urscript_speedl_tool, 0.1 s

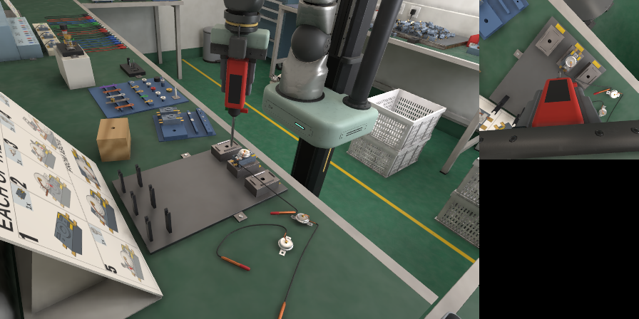R 14 263 616, 0 100 0, 99 0 -14, 42. Base. Camera 503, 5 60 80, 100 -8 0

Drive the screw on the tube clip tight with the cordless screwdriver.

speedl(in_tool([-0.011, 0.050, 0.062, 0.00, 0.00, 0.00]), a=5)
rq_move(208)
set_base([0.000, 0.000, 0.00])
